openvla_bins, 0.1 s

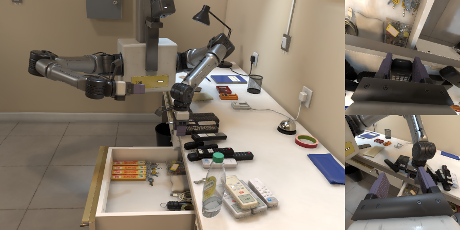R -143 -107 1250, 85 -2 52, 52 10 -85, 70. L 31 67 1332, -5 91 41, -16 -41 90, 47. Camera 793, 5 -91 -41

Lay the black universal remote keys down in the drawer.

128 128 128 128 128 128 190 128 128 128 128 128 128 98
